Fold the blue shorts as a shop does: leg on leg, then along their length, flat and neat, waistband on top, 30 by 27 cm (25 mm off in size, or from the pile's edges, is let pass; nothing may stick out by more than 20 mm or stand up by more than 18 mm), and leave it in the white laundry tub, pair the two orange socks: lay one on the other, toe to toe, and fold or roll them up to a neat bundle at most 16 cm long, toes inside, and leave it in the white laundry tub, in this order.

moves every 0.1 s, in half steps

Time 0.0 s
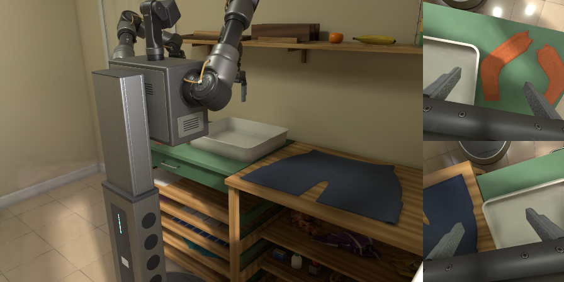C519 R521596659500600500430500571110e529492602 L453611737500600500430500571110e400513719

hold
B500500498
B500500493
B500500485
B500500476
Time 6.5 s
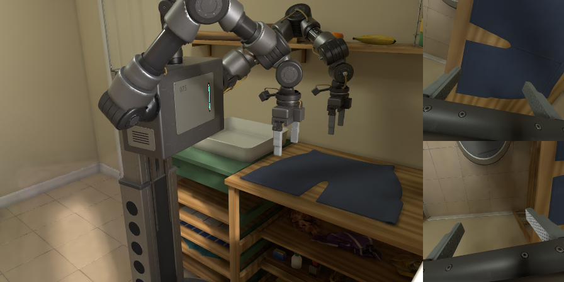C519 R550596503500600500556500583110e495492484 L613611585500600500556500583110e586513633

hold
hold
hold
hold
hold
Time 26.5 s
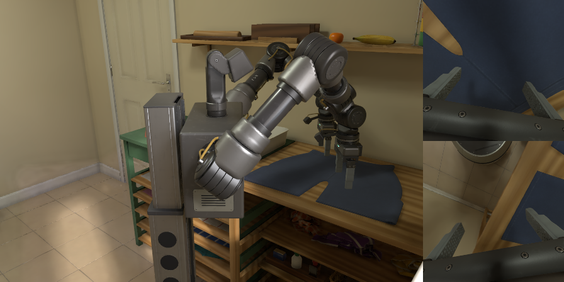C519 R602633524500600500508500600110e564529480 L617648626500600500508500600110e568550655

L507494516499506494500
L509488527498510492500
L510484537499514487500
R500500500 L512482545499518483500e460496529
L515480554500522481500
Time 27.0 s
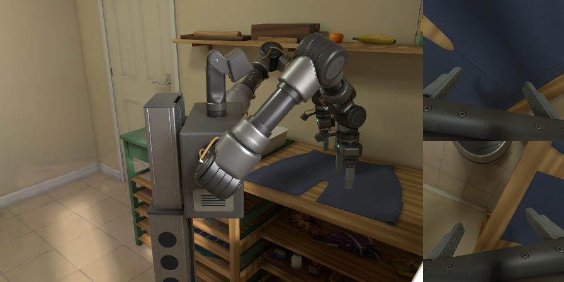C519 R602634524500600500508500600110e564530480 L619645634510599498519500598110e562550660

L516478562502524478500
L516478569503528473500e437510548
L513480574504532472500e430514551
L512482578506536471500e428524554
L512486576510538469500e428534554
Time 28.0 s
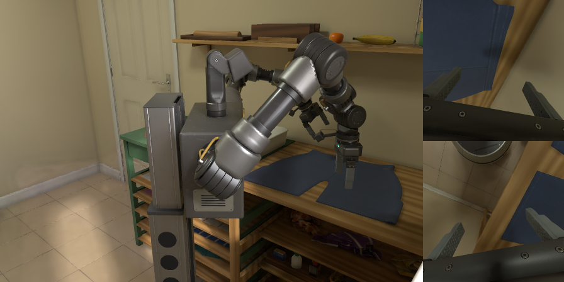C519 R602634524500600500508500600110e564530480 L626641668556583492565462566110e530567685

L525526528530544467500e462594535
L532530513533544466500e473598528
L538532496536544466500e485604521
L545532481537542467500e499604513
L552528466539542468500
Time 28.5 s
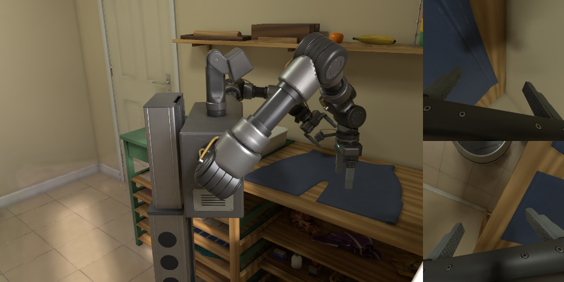C519 R602634524500600500508500600110e564529480 L635648668574566489567430524110e524591691

L559524454541542469500
L561518444541538472500e536586492
L563510433543536473500e543576487
L564500424543536473500e551562482
L561496421542534474500e557558477
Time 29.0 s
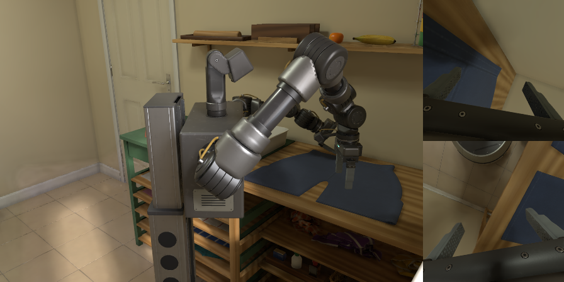C519 R602634524500600500508500600110e564530480 L649651654583553485550416481110e533611689

L560490419541530476500e555552476
L554486421538528477500e554542475
L548482424535526477500e551530475
L542480429533522481500e547520478
L535478437529518483500e545516476
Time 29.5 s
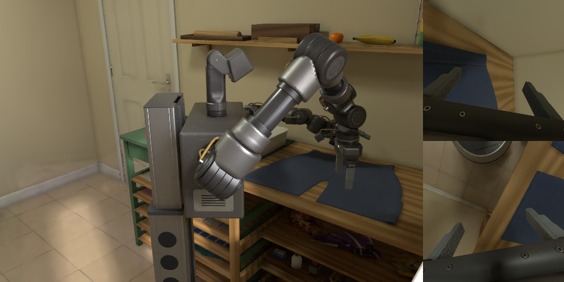C519 R602634524500600500508500600110e564530480 L663647634589541480524421443110e546621682

L528480444524516484500e536512480
L520484456519512488500e529508483
L516488467514508492500e521504489
L510492480509506494500
L505496489
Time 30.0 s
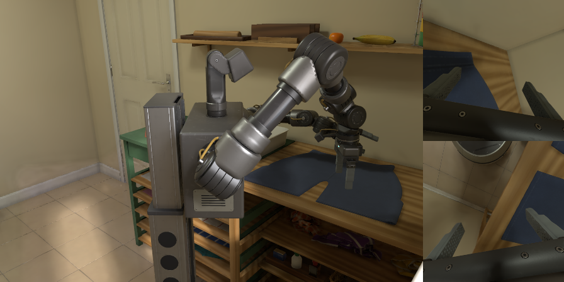C519 R602634524500600500508500600110e564530480 L667644625590537477512428431110e553623679

hold
hold
hold
R504504500500506500460 L502502501502498504460
R510506499502514501460 L504504500503496507460
R514510500502520501460 L507504500503496507460
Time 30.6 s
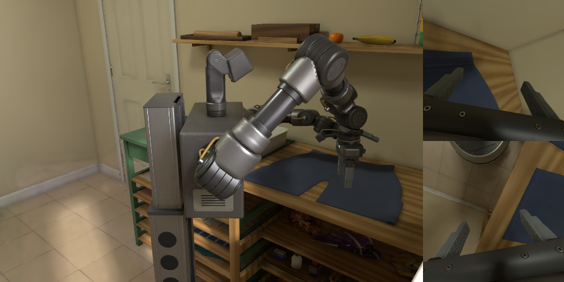C519 R603634524500600501514500599083e565530480 L668645625590539479515429431096e554623678

R516510501502522501474 L509506501505496508461
R516512501502524501500 L509508501504496509500
R518512502503526499500 L509508501505494510500
R521514501503528499500 L509510501505494510500
R521514501503528499500e521522492 L509508501505494510500
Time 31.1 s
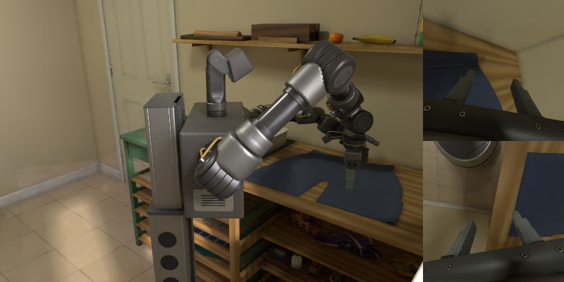C519 R607637524499600502535498594064e569534479 L670647625587547484523434429064e559622675

R522514499502530501500e527528486 L509510501504494512500
R523514500502532501500e527530486 L511510502506494513500
R523516500502534501500 L512510500506494513500
R523518500503534499500 L512510500507494511500
R525518501503534499500 L512510500507492511500
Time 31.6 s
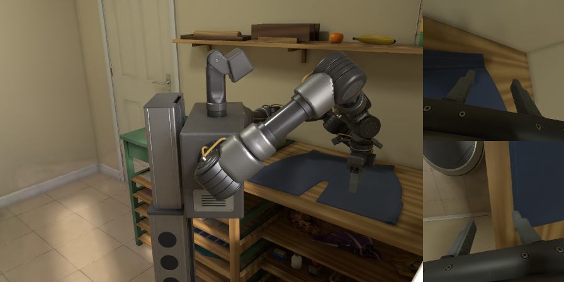C519 R613641524500600504560497580064e575541477 L673649626582556491533440427064e566621671

R525518501503536499500 L512512500508492514500
R527518503502538501500 L513512501508492514500
R528518501503538502500 L513512501508492514500
R527518503504538500500 L513512501508492514500
R528518501503538499500 L512510500507492516500
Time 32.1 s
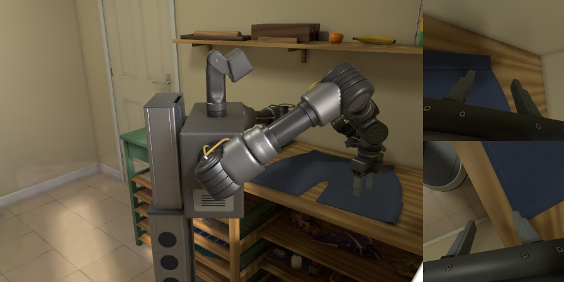C519 R619645525500600507580496559064e579548476 L676652626576565499544448426064e575620664

R528520501502538501500 L512510500508492514500
R528518504503538499500 L513512501508492514500
R527520503503540499500 L513514501508492514500
R528518501504540500500 L513512501507492516500
R528520501503538502500 L513512501508492514500
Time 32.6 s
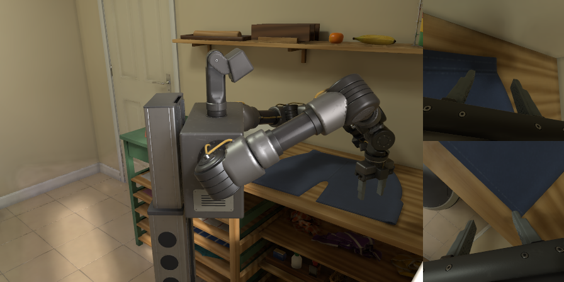C519 R627651525503600509596495526064e584555476 L680656626566575509555460427064e584617655

R528518501502538501500 L514510500508494514500
R527518503503538499500 L512512500508494514500
R527518503503538499500 L512510500508492514500
R526518500503538499500 L512512500508492514500
R525518501503536502500 L512512500506492513500
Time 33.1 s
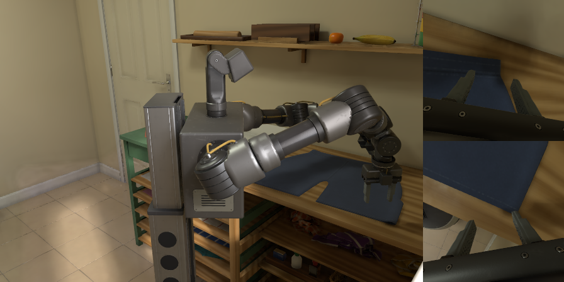C519 R633655526505599510600496493064e587562477 L683659626556581518564472428064e591613645

R525518501504536500500 L513512501506492513500
R525518501503536499500 L512510500506492513500
R525516501503534499500 L512510500507494511500
R523514500502532501500 L509508501507494511500
R522514502502530501500 L511508502507494511500
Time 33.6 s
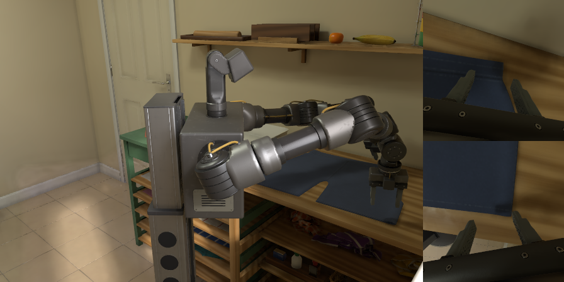C519 R639659526507599510594497467064e589569478 L686661627547585524570482431064e598608634

R520514503502530501500 L509508501507494511500
R520514503503528499500 L510510499505494510500
R519512500503526499500 L510508499505494510500
R518512502502524501500 L509506501504496509500
R516510501500524500500 L507504500505496508500
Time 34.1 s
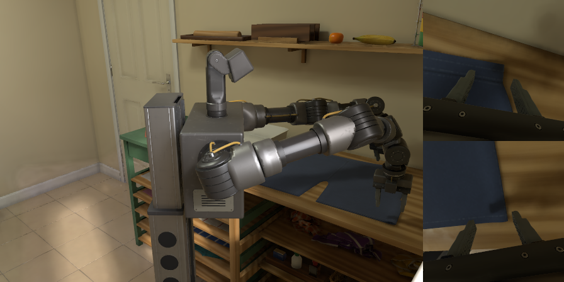C519 R645663526509599510583499444064e591574481 L688663627537588531574492434064e603603620

R513510501500522500500 L506504501504496505500
R512508500503518499500 L504504500504496505500
L503504499502498504500
R503502499500504500500 L501502498
hold
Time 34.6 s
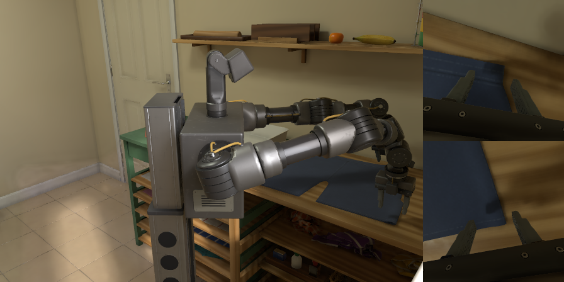C519 R647664526510599510576499436064e591577482 L689664627533588533576496435064e605600610

hold
hold
R501506498 L500506500503500499500e500506500
R501514498502500501500 L501512498504500500500e498512499
R501520498 L503518499507498500500e500520500
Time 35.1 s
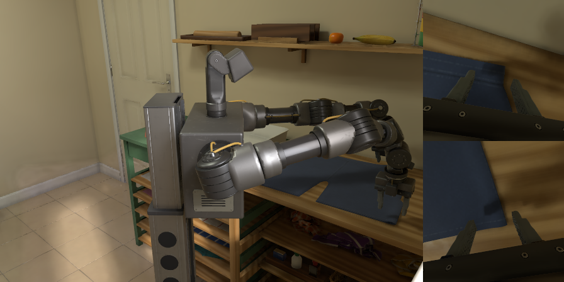C519 R647666526509599510576500436064e591578483 L689666627533588535576497435064e605601610

R501524498502500501500 L502522501509498501500e499522497
R501524498503500502500 L502522501510500499500e499520494
R501524498 L503520499510500499500e499518490
R501522498 L503518499510500499500
R500518500501500503500 L502516501507498500500
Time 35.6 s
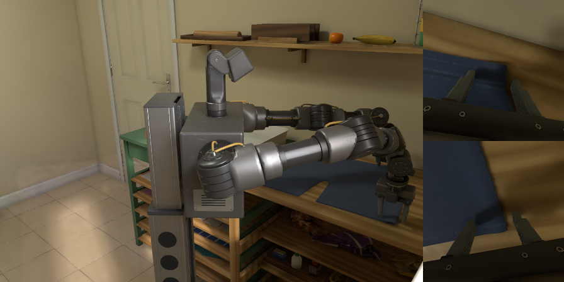C519 R647671526508599512576501435064e592582482 L690671627533585542576502436064e605606608

R500510500 L501510503
R500504500
hold
hold
R500500500 L500500500
R500504500 L502502501
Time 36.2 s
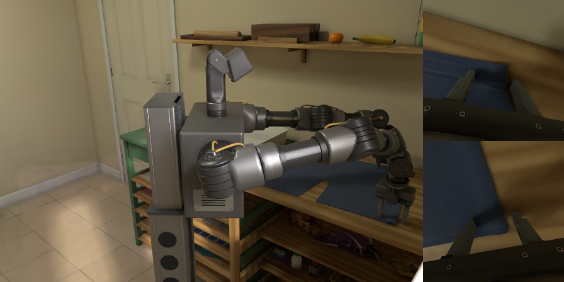C519 R647673526507599512576502435064e593584483 L690672627533584543577503436064e605607607

R500506500 L502504501
R500506500 L501506503
R500506500 L501506503
R499506502 L502504504
R502506501 L503504502
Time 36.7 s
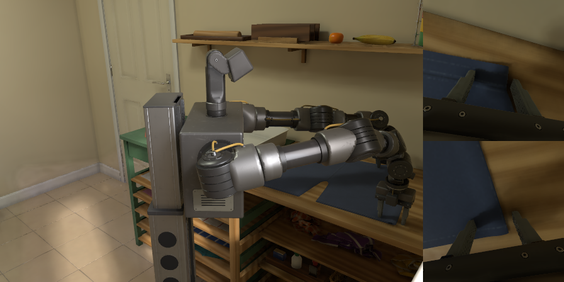C519 R647674526507599512576503435064e593585483 L690673628533584543577503436064e605607606

R502506501
L503506502
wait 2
R502508501
L502506504
hold
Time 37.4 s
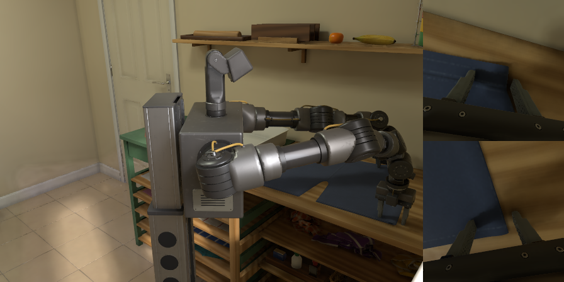C519 R647674526507599512576503435064e593585483 L690673628533584543577503436064e605607605

hold
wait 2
R499506502498500499494 L502508504500500500495
R498508503 L501508506
R497508505500500500490 L499508506500502500493
R497508505 L497508508
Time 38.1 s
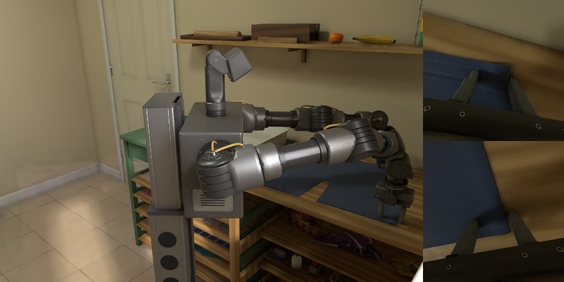C519 R646674527507599512576503435054e593585484 L690673628533584544577503436054e605607606

R497508505500500500495 L497508508498500499495
R495508504 L497508508
R495508504498500499495 L497508508500500500495
R495508504 L497508508
R497508505498500499495 L497508508500500500495
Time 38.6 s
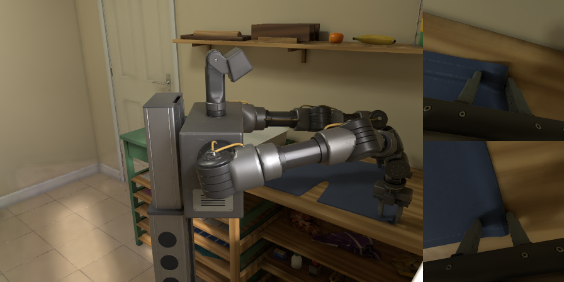C519 R645674528507599512576503435039e593584483 L689673630533584544577503436040e604608609

R494508506 L496508510
R495508504500498500495 L497508508498500499495
R495508504 L495508508
R497508505500500500495 L496510507499500502495
R494508506 L495510508
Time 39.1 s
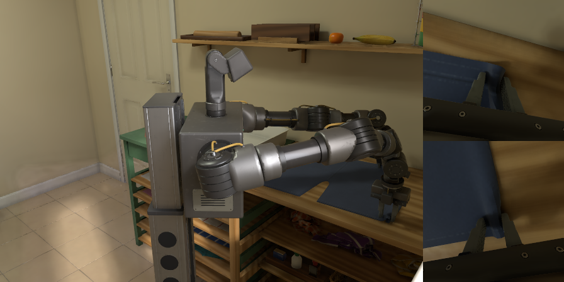C519 R644674529507599513576503436029e593584483 L688673630533584544577503436029e604609613

R495508504498500499495 L497508508500500500495
R495506504 L495508508
R495508504497500501495 L496510507500500500495
R495508504 L495510508
R495508504500500500494 L497510508499500502495
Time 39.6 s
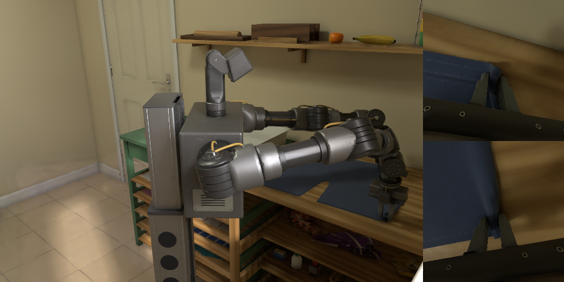C519 R643674530507599512576502435015e593584483 L687673632533583544577503436015e603609616

R495508504 L495508508
R493508507500500500493 L495510508499500502493
R490508508499500502493 L491510511500500500493
R490508508499498502494 L494510510
R494508506499498502494
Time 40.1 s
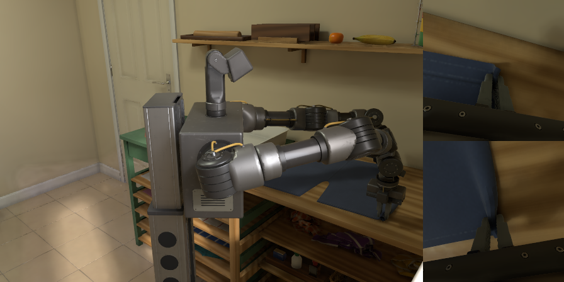C519 R642674531508599512577502436011e592583483 L685673633534583544577502436007e602610619

R498508503500500500494
R499508502 L498508503
hold
L500510504
hold
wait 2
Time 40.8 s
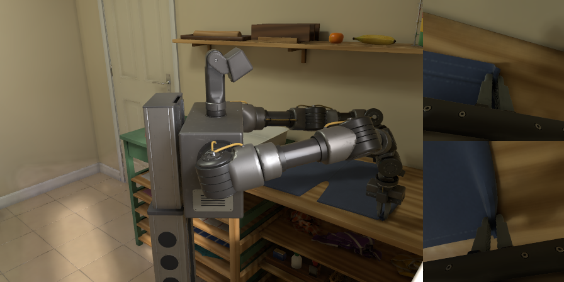C519 R641674531508599512576502435011e592583482 L685673633534583544577503436007e602610619

R499508502
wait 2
R499502502500498504500 L500506504497500501500
R499496502 L500504504
R500490504 L500500504496500500500
R499484502501500503500 L500494504497500498500
R499478502 L500490504496498495500
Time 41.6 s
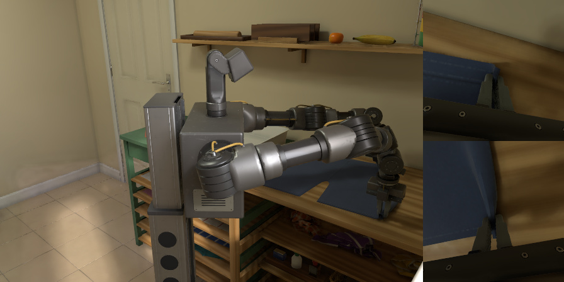C519 R641672531506599512577503436010e592582483 L685673633534584542577501436007e602610621

R497474501502500501500 L498486503496500495500
R496470502 L496484502496500495500
R496468502502500501500 L496484502494500494500
R494468506 L496484502495500492500
R491466506502500501500 L497484505495500492500
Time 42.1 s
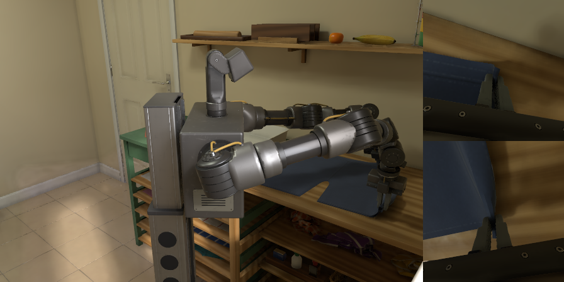C519 R641665532505599513577505436010e591577482 L684669634538584538577495436007e600610628

R490464508502500501500 L497482505494500494500
R489462507 L494480506493500493500
R486460510501500503500 L492478505494500491500
R483460513502500504500 L491480506494500491500
R482458514 L490480508494500491500
